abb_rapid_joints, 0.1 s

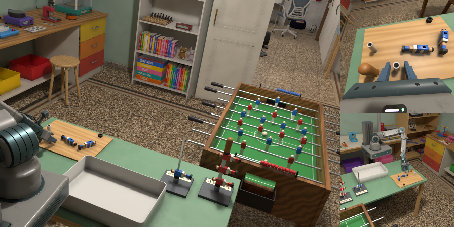R joints -71 74 -46 116 -3 -19 -104, 570 189 36, 69 -14 -70, -21 -98 -1, 37. Torso joints 576. Base. Camera -711 -593 1011, 87 14 -46, 24 -96 15
MoveAbsJ [-71.2,73.6,-46.0,115.8,-2.6,-19.2,-103.7], vmax, fine, tool0;
g_MoveTo 37.4;
Set_torso [576.0];
Set_base [0.0,0.0,0.0];

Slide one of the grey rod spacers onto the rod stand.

MoveAbsJ [-70.9,73.3,-45.8,115.8,-2.9,-19.1,-103.7], vmax, fine, tool0;
